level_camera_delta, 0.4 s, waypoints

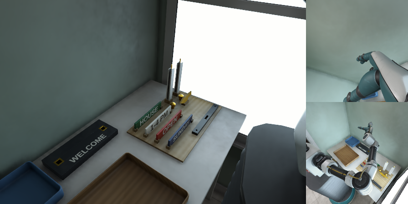R 16 62 667, -71 9 -70, -67 23 70, 96, tips 15 -12 123, 24 105 124, 6 106 125, -10 40 66, -21 39 60. Base. Camera 698, 2 58 81, 100 -3 0

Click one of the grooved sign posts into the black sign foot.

R500486587401528528500t500500500i499500500m500500500r500500500l500500500 B500500500
